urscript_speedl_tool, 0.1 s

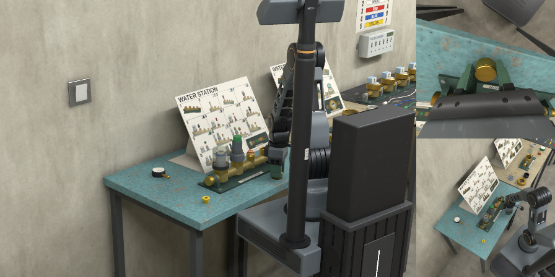R 249 860 1985, 0 100 0, -32 0 -95, 39. Camera 885, 0 35 94, 100 0 0

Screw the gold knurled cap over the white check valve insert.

speedl(in_tool([-0.010, 0.002, -0.148, 0.00, 0.00, 0.00]), a=5)
rq_move(172)
